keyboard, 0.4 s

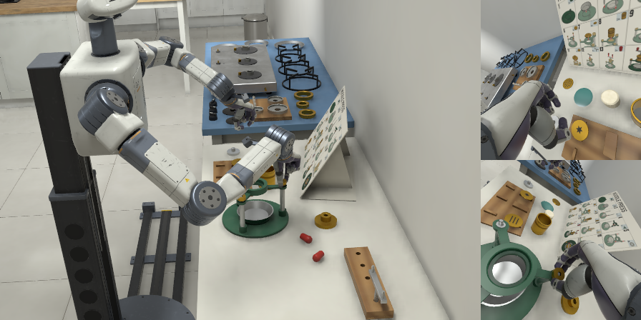R 96 905 1570, 0 100 0, 28 1 96, 18, tips 16 30 124, 23 63 125, 6 63 125, -10 40 63, -21 40 56. L -18 876 1914, 0 100 0, -67 0 -74, 12, tips 17 -28 107, 17 -66 108, 7 -44 74, -10 -40 66, -21 -39 59. Base. Camera 1047, -2 47 88, 100 4 0

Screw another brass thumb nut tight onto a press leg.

R> e15 x15 ring 0 0 -2 little 0 0 -2 L> x1
